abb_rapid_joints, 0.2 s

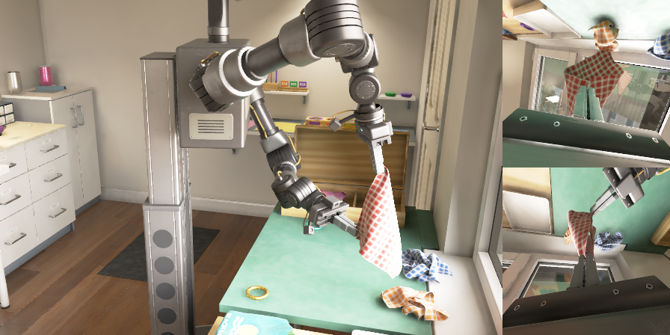R joints 125 44 -121 130 -65 1 162, 472 -280 363, 24 5 -97, -18 98 1, 2. L joints 29 -4 -91 87 35 -33 24, 433 -239 172, 66 -71 -24, 73 68 0, 2. Torso joints 801. Base. Camera 209 -1473 742, -4 95 -31, 100 4 1
T_ROB_R: MoveAbsJ [124.5,43.7,-121.2,129.7,-65.2,1.2,162.4], vmax, fine, tool0;
T_ROB_R: g_MoveTo 1.7;
T_ROB_L: MoveAbsJ [28.7,-3.6,-91.5,87.4,35.2,-32.9,23.7], vmax, fine, tool0;
T_ROB_L: g_MoveTo 1.9;
Set_torso [801.1];
Set_base [0.0,0.0,0.0];

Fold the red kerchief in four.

T_ROB_R: MoveAbsJ [124.5,43.7,-121.2,129.7,-65.2,1.2,162.5], vmax, fine, tool0;
T_ROB_R: g_MoveTo 0.0;
T_ROB_L: MoveAbsJ [28.7,-3.5,-91.4,87.7,35.3,-33.0,23.6], vmax, fine, tool0;
T_ROB_L: g_MoveTo 3.4;
Set_base [-0.2,0.0,0.0];
